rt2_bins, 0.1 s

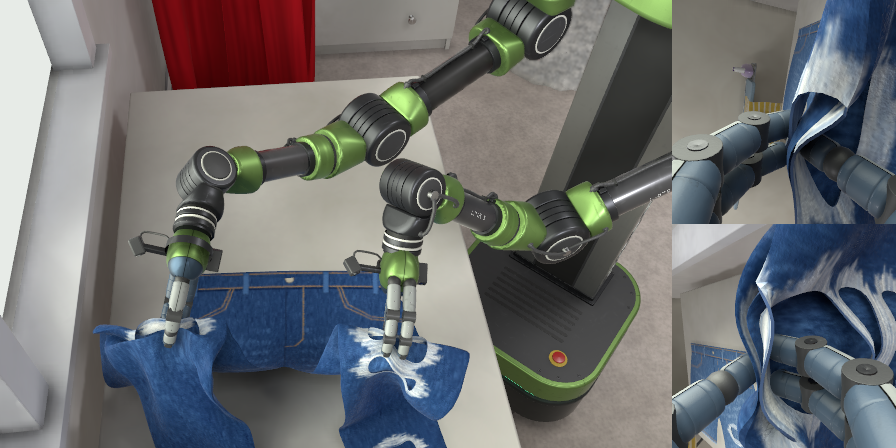R 949 -300 282, 68 26 -68, -48 -54 -69, 2, tips 0 -21 143, 12 -2 145, -12 -3 142. L 764 -36 281, 81 54 -23, -13 -22 -97, 0, tips 0 17 142, 12 1 145, -12 -2 146. Camera 1205 180 1197, -49 -36 -79, -62 78 2

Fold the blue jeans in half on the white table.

0 128 128 131 128 128 128 255 128 128 128 128 128 128 128 128 128 128 128 131 128 128 128 255 128 128 128 128 128 128 128 128 128
